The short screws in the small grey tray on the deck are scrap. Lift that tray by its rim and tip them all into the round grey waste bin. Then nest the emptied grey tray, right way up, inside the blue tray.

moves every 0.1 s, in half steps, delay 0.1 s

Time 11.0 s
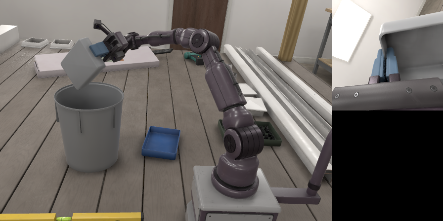C526 R447566479441498419442571541002e531550470

R519498527474514521500
R519502527473514524500
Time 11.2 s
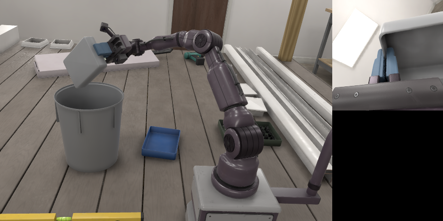C526 R449565482438486423439570537002e533551471

R520504524473514524500
R522508522475514525500
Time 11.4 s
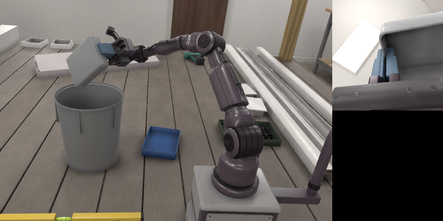C526 R451565485435473429435568533002e536552474

R524510518475514525500
R524512516476514527500
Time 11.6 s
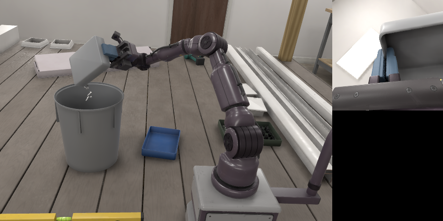C526 R454566488435460436430565531002e538554476

R524516516480514525500
R520516513483512522500
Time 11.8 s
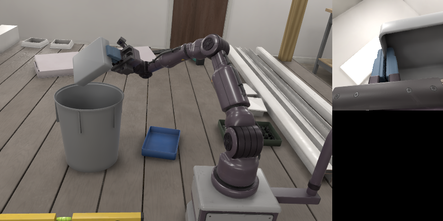C526 R456568490436448443426561529002e540556478

R514512507487508516500
R508508503491504510500
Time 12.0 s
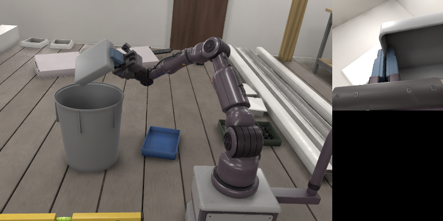C526 R459569491438439450422556529002e541558480

R505502502496502506500
hold
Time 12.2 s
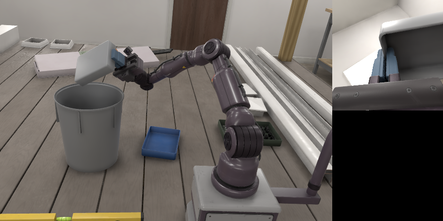C526 R459570492440435454421554528002e542560481

R500500500500500500500
hold
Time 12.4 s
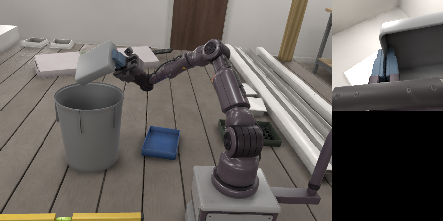C526 R460570492440434454420553528002e542560481

hold
hold
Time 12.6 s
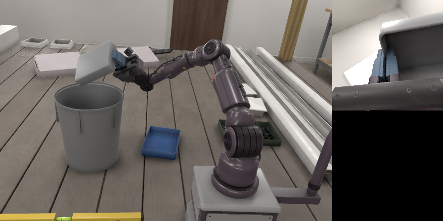C526 R460570492440434454420553528002e542560481

hold
hold
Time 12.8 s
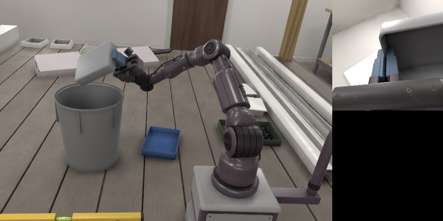C526 R460570492440434454420553528002e542560481

R503498501503500497500
R507496501507500491500
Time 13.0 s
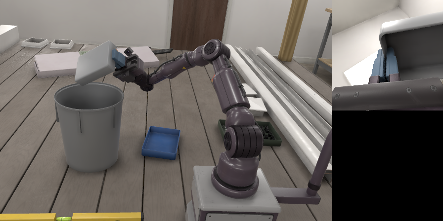C526 R460570492440434454420553528002e542560481

R514494503514500481500
R520490507518500476500
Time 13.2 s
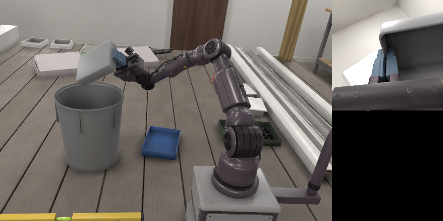C526 R460570492438438453422555529002e543559480

R527488509521500472500
R532486509522500470500
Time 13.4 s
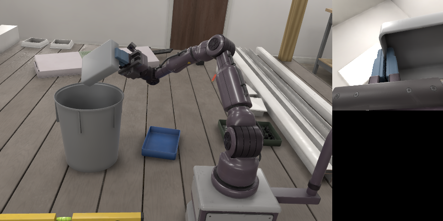C526 R463569493432447449427560533002e545554478

R535486512524502469500
R537488513524500469500
